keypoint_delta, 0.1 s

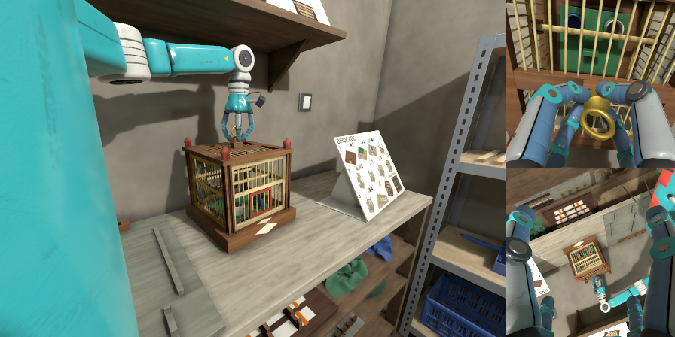R 355 -80 -92, -48 77 42, -71 -62 33, 126, tips 0 -73 123, 72 0 123, 0 72 123, -72 0 123. L -44 80 618, -2 100 1, 3 1 -100, 18, tips 0 16 122, 10 0 120, 0 -14 122, -24 0 123. Base. Head 55 16. Camera 355, 0 28 96, 100 0 0

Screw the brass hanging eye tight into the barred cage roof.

R499500500500499500500499500t500500500m500500500 L497501499489499519509499486t500490495i492501496m499517490r523501489 B500500500
